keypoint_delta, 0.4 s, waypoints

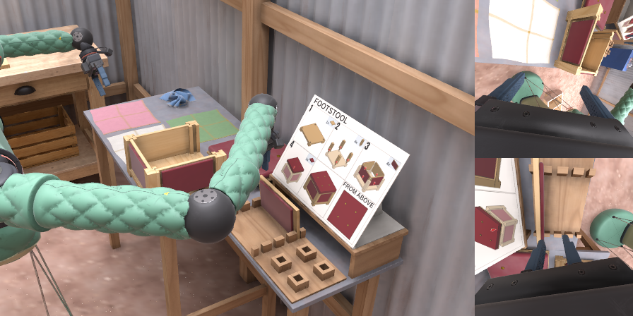R 76 903 1380, -1 100 0, -70 -1 -71, 34. L -503 852 1862, 43 76 -49, 37 -64 -67, 110. Base. Camera 1103, 0 53 85, 100 -1 0

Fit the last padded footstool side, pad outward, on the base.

R548508479510500490494501511
